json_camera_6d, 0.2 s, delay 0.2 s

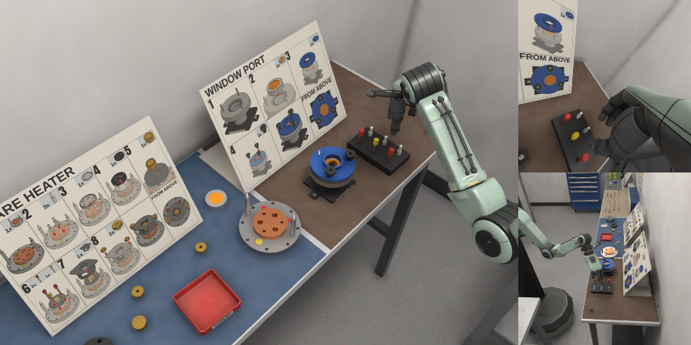R 351 -132 1269, 0 64 77, 27 -74 62, 36, tips 19 29 148, 31 84 150, 8 84 150, -13 48 80. Camera 1899, 0 -65 -76
{"arm": {"position": [0.351, -0.132, 1.269], "rotation": [-0.963, -0.202, 0.176, 0.268, -0.738, 0.620], "gripper": 0.036, "thumb": [0.019, 0.029, 0.148], "index": [0.031, 0.084, 0.150], "middle": [0.008, 0.084, 0.150], "ring": [-0.013, 0.048, 0.080]}}

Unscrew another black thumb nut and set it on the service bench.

{"arm": {"position": [0.268, -0.089, 1.233], "rotation": [-0.925, -0.283, 0.252, 0.379, -0.702, 0.603], "gripper": 0.037, "thumb": [0.019, 0.029, 0.148], "index": [0.031, 0.084, 0.150], "middle": [0.008, 0.084, 0.150], "ring": [-0.013, 0.048, 0.079]}}
